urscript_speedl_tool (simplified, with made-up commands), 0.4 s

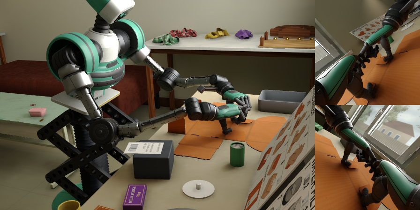R 272 545 1230, 49 85 19, 79 -53 32, 31, tips 14 15 107, 16 79 107, 6 43 75, -10 40 66, -21 39 60. L 294 544 1285, 19 84 -50, -31 54 78, 31, tips 15 -15 107, 16 -79 107, 6 -43 75, -10 -40 66, -21 -39 60. Base. Camera 1311, -2 34 94, 100 6 0

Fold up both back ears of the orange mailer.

right: speedl(in_tool([-0.014, 0.004, -0.047, 0.06, 0.13, -0.21]), a=5)
right: rq_move(174)
right: set_thumb([0.002, 0.003, 0.000])
right: set_index([0.000, 0.000, 0.000])
right: set_middle([0.000, 0.000, 0.000])
right: set_ring([0.000, 0.000, 0.000])
right: set_little([0.000, 0.000, 0.000])
left: speedl(in_tool([-0.012, -0.005, -0.047, -0.07, 0.12, 0.20]), a=5)
left: rq_move(172)
left: set_thumb([0.000, 0.000, 0.000])
left: set_index([0.000, 0.000, 0.000])
left: set_middle([0.000, 0.000, 0.000])
left: set_ring([0.000, 0.000, 0.000])
left: set_little([0.000, 0.000, 0.000])
set_base([0.000, 0.000, 0.000])
